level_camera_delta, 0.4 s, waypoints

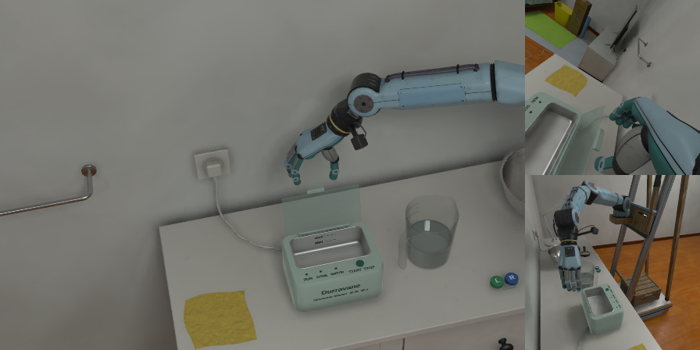R 32 1305 1326, 0 100 0, -100 0 -6, 64, tips 15 8 125, 21 86 125, 4 86 125, -12 87 122, -27 86 110. Camera 1554, -5 70 71, 100 7 0

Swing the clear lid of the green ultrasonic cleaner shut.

R497507504500496500501t500500500i500500500m500500500r500500500l499502499
